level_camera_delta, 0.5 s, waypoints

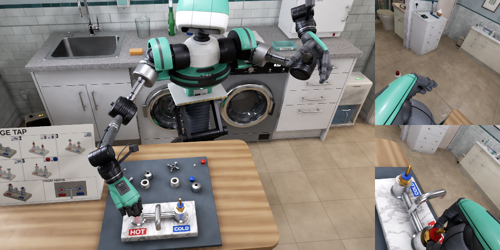R -181 813 559, 6 100 6, 64 1 -77, 12, tips 15 26 125, 15 63 127, 6 44 74, -10 40 66, -21 39 59. L 386 442 829, -50 63 -60, -84 -19 50, 96, tips 15 12 123, 21 -106 124, 4 -106 125, -13 -107 122, -28 -104 102. Base. Camera 923, -1 63 78, 100 1 0

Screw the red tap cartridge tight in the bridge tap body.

R498504500500589501488t503532488i506470485m500500495r500500495l500500497 L500500500 B500500500
